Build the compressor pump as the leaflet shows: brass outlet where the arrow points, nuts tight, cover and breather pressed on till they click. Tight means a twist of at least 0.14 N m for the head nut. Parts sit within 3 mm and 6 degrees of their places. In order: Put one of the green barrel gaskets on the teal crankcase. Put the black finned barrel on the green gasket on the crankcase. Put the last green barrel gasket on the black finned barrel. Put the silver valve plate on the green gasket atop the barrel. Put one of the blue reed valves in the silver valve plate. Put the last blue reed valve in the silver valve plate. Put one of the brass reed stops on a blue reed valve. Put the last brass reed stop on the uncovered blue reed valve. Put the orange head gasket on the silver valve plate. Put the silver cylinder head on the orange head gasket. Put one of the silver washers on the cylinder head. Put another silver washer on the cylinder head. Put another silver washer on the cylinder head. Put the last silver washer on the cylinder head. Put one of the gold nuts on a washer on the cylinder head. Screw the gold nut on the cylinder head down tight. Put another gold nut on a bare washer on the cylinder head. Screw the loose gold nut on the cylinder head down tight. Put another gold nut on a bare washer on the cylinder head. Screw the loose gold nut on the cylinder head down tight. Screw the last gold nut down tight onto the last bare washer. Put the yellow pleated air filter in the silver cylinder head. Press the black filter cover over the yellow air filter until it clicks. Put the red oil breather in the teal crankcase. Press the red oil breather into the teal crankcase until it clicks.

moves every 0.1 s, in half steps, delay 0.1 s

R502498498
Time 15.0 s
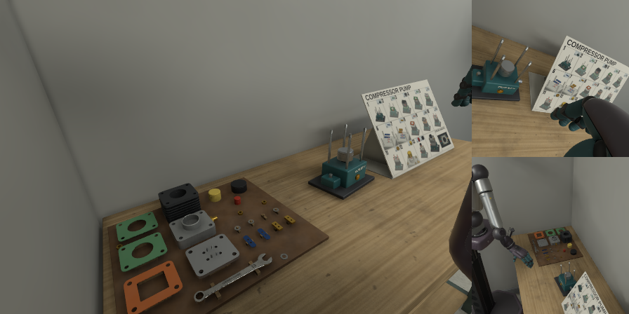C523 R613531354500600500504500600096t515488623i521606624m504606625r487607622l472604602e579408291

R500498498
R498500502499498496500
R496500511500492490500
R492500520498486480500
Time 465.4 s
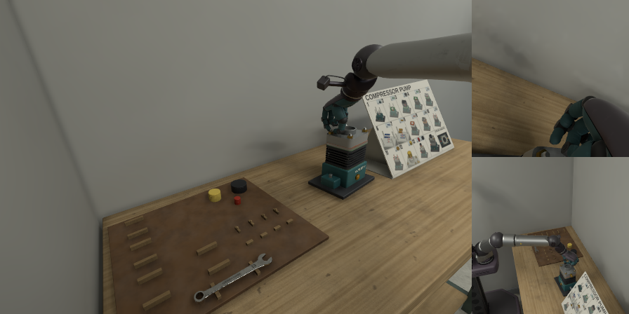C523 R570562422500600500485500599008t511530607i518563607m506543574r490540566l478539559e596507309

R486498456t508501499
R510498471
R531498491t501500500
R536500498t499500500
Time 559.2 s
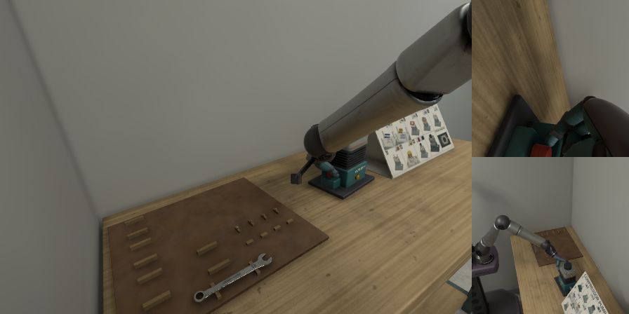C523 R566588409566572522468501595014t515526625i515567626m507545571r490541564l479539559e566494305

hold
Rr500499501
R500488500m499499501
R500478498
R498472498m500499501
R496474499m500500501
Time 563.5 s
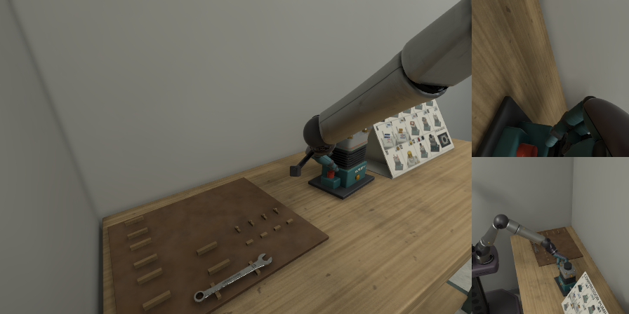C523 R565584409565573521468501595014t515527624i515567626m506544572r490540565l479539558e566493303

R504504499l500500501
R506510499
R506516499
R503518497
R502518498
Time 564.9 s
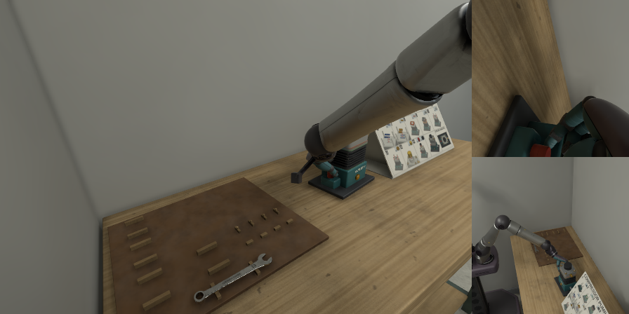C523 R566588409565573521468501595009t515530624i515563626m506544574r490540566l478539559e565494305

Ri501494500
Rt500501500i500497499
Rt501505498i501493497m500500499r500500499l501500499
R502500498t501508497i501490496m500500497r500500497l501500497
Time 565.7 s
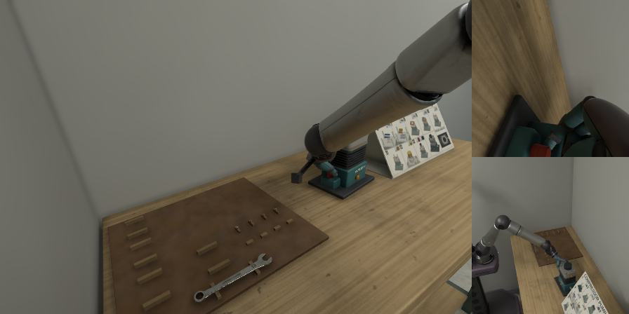C523 R566588409565573521468501595006t515532624i515561625m506544570r490540562l479539556e565494305

Rm500500497r500500497l500500498
hold
Rm500500497r500501497l500501498
R500496498
R500494498m500500497
Rm500500497r499501499l500501499
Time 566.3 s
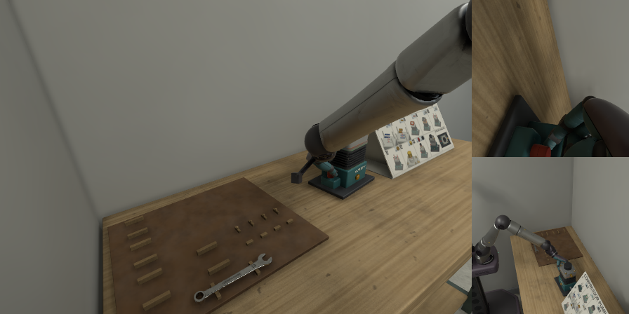C523 R566588409565573522468501595006t515532624i515561626m507544566r491541558l479540552e565494305

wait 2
R500498498t500504499i501495498
Rt499500500i500501500m500500501r501500500
Rt500498500i500502500
Rt500496500i499504500
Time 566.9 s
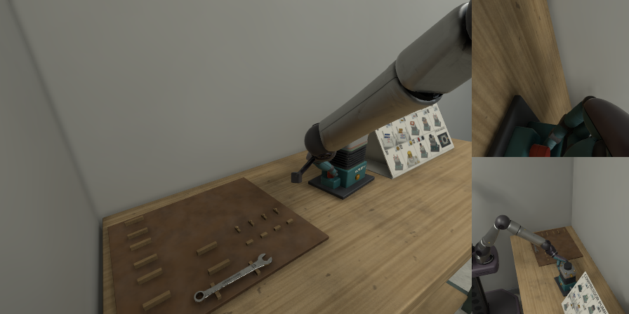C523 R566588409565573522468501595008t515530624i515562626m507544563r490541557l478541551e565494305

hold
R502500498t500498500i500505500m500500502r499499502l500499501
Ri500503500r500498503l500499503
Ri500501500m500499507r500499506l500499503
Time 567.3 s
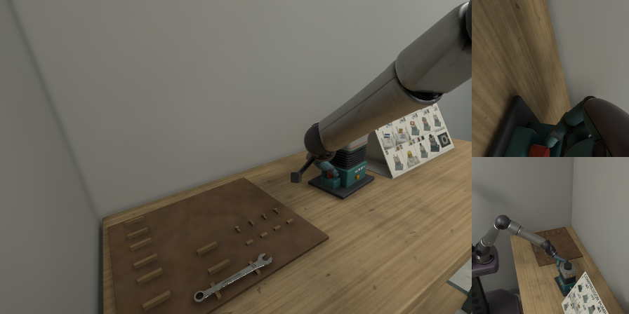C523 R566588409565573522468501595013t515527624i515567626m507544565r490541558l478541552e565494305

Rm500500505
R502496498l501498503
R502482498m500500502r499500502
R500464498
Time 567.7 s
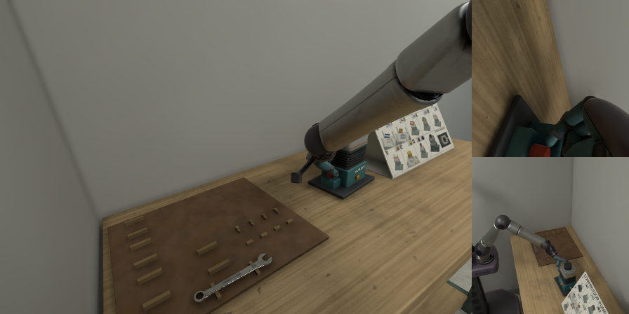C523 R566588409565573521468501595013t515527624i515567626m507544570r491540563l479539556e565494305

R500452498m499500502l500500501
R502444498500500502500
R503438495499500504500m500500502r500500501l500501501
R507426492498498509500m500500502e527476463
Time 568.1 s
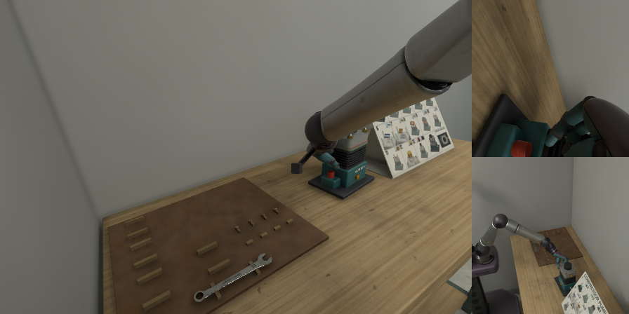C523 R566581409565573521468501595013t515527624i515567626m506544572r490540564l479538557e566492302

R514408480495496515500l500500501e541468446
R522392469493494522500r500500501l500500502e554462429
R527380457490494527500e558464420
R528378453490492529500e558470420
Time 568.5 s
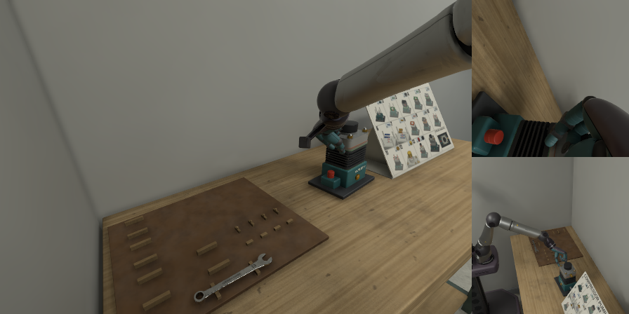C523 R568565405557579521466500594013t515527624i515567626m506543574r490540566l478539559e572487293

R530378452488492531500
R531380454488492529500
R527390457488494527500
R522406462491494523500m500500501
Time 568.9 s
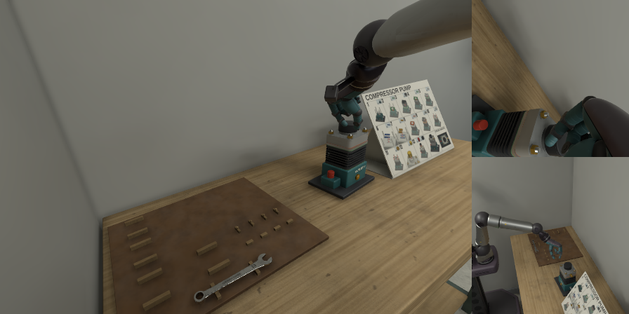C523 R573545397542589518462500592013t515527624i515567626m506543574r490540566l478539560e580482280

R515438474493496516500
R509468486496498509500
R503490495
hold
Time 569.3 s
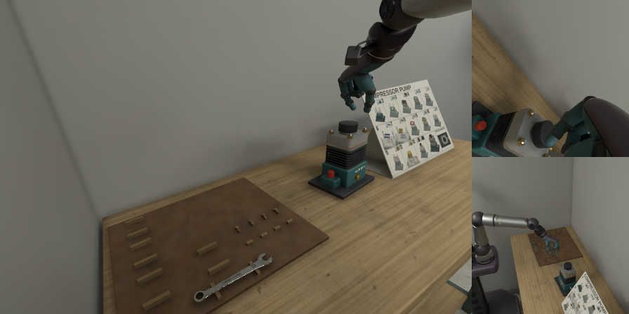C523 R575535393534593515459500591013t515527624i515567626m506543574r490540566l478539560e583481274

hold
hold
hold
hold
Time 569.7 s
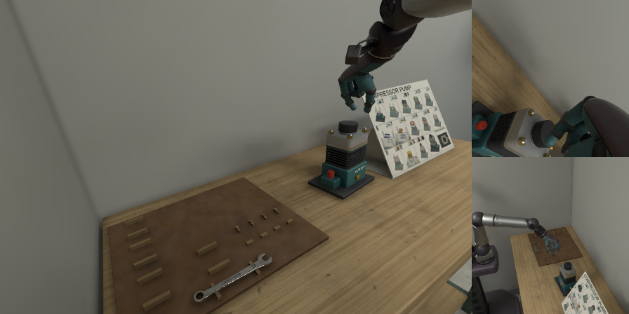C523 R575535393533593515460500591013t515527624i515567626m506543574r490540566l478539560e584481274

hold
hold
hold
hold
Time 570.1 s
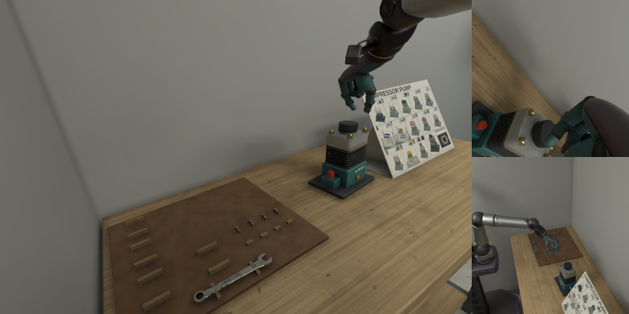C523 R575535393533593515460500591013t515527624i515567626m506543574r490540566l478539560e584481274

done
